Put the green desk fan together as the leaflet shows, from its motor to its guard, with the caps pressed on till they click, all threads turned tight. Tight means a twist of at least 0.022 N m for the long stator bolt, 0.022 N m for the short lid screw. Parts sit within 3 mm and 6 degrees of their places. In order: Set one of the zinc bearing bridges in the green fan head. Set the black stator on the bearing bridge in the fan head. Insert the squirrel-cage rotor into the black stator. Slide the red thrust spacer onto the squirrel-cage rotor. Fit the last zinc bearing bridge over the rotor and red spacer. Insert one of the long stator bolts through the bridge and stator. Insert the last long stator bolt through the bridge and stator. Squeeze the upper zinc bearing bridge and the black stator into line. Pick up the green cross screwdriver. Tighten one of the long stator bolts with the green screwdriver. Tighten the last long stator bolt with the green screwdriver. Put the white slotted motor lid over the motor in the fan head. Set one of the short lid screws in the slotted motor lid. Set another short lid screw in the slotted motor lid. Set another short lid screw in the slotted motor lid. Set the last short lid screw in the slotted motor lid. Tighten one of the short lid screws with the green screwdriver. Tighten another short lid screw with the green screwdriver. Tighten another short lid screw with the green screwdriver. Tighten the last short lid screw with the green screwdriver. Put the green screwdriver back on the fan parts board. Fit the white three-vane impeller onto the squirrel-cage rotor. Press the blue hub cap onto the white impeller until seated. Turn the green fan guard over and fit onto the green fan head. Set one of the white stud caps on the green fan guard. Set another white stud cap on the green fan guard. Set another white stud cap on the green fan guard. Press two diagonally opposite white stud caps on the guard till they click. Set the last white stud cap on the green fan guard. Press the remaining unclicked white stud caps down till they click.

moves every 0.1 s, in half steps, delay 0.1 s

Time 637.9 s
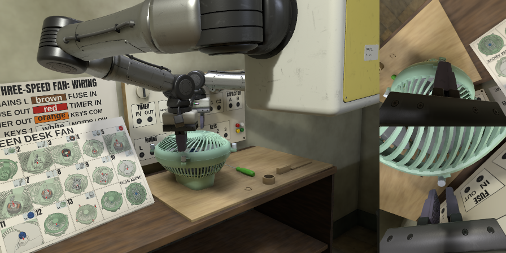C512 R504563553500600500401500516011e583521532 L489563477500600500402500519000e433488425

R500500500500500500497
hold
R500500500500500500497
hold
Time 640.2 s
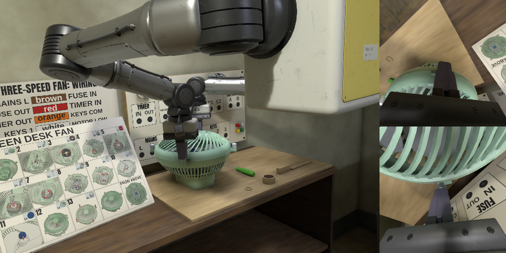C512 R504569553500600499401500516000e583524531 L489569477500600500402500519000e434492425

R501480498 L500480500
R500470500 L500470500
R500470503 L499470502
R502480501 L499480502
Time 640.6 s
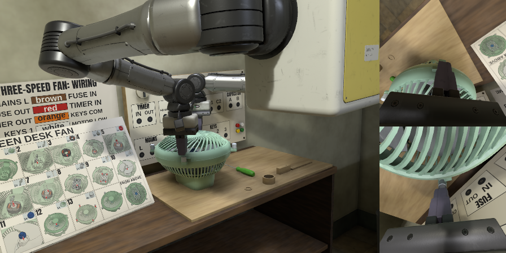C512 R504564553500600500401500516000e583522532 L489564477500600500402500519000e433489425

R500488500 L501490498
L500496497
hold
L500500500
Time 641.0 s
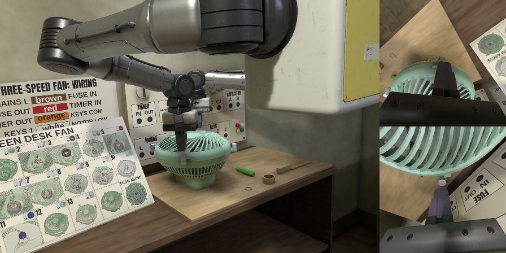C512 R504563553500600500401500516000e583521532 L489563477500600500402500519000e433488425

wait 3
R498512499 L500512500
R500524497 L500524500
R501528498 L500528500
R500524500 L500526500
